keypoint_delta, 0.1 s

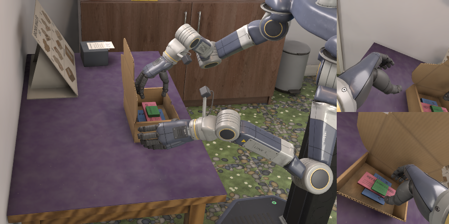R -3 765 1406, 0 100 0, -97 0 -23, 62, tips 15 9 125, 21 85 126, 4 86 125, -13 86 122, -27 85 110. L 4 731 1130, -51 48 71, 82 4 57, 67, tips 15 -5 124, 21 -88 125, 4 -87 125, -13 -88 122, -27 -88 109. Base. Camera 876, 3 51 86, 100 -7 0

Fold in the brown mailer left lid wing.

R500500500504499501495499499t500500500i500499500m500500500r500500500l499503499 L487508509487482504499490503t500500500i500500500m500500500r500501500 B500500500
